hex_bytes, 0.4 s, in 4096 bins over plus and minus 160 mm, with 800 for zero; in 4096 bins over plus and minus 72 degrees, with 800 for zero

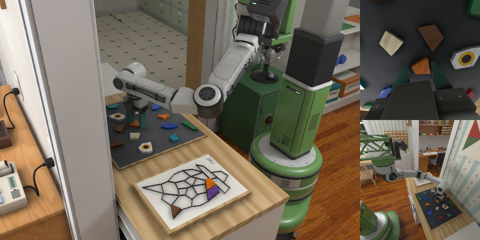R -162 791 1179, 0 100 0, -82 0 57, 52. Base. Camera 818, 1 55 84, 100 -3 0

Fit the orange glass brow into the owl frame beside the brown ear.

8028017F9800800800A00800800800
